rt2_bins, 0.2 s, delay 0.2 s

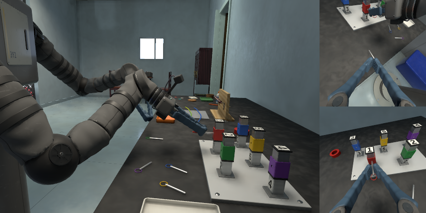R 648 -142 904, 77 -30 -56, -37 -93 0, 4. L 515 72 895, 22 -67 -70, -91 -41 11, 0. Camera 359 -707 1103, 25 95 -20, 97 -25 2

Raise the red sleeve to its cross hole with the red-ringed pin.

0 128 128 129 126 122 129 255 128 128 128 128 128 128 255
